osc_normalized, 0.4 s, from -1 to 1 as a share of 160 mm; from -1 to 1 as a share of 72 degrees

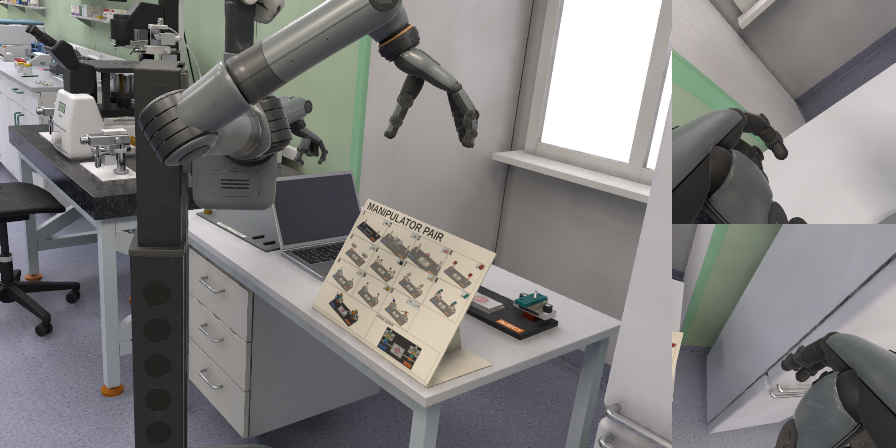R 340 -446 531, 0 0 -100, 98 -19 0, 96, tips 17 -13 122, 29 106 123, 6 107 125, -18 107 121. L 324 829 182, -1 -1 -100, -86 -52 1, 37, tips 17 -9 114, 27 -83 116, 6 -44 75, -13 -40 66. Base. Camera 17 -1470 715, 17 94 -31, 99 -16 7

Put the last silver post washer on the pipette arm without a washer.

[-0.009, -0.007, 0.001, 0.000, 0.000, 0.000, -1.00, 0.000, 0.000, 0.000, 0.000, 0.000, 0.000, 0.000, 0.000, 0.000, 0.000, 0.000, 0.000, 0.014, -0.005, -0.001, 0.000, 0.000, 0.000, 0.22, 0.000, 0.000, 0.000, 0.000, 0.000, 0.000, 0.000, 0.000, 0.000, 0.000, 0.000, 0.000, 0.000, 0.000, 0.026]
